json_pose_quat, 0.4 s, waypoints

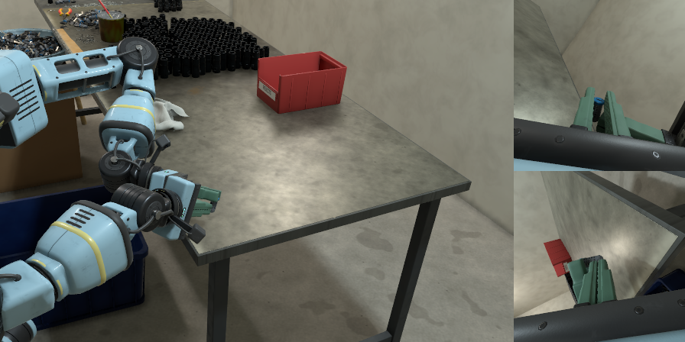R 571 256 69, 25 84 -49, -11 -47 -87, 0. L 579 286 84, 99 10 -8, 13 -88 46, 15. Camera 912 -612 735, -22 82 -52, 95 30 7
{"right": {"position": [0.571, 0.256, 0.069], "rotation": [0.500, -0.855, 0.114, -0.080], "gripper": 0.000}, "left": {"position": [0.579, 0.286, 0.084], "rotation": [0.126, 0.704, 0.210, 0.667], "gripper": 0.015}}

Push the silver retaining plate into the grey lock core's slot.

{"right": {"position": [0.570, 0.258, 0.068], "rotation": [0.500, -0.855, 0.113, -0.080]}, "left": {"position": [0.580, 0.285, 0.084], "rotation": [0.127, 0.703, 0.210, 0.667], "gripper": 0.000}}
